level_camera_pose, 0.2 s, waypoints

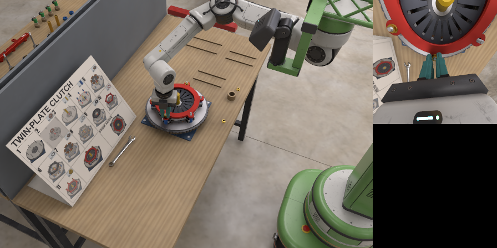R -83 1139 951, 0 100 0, 99 0 -12, 12. Base. Camera 1250, 0 79 62, 100 0 0
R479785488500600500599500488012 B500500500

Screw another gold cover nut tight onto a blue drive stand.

R479785488500600500600500492023
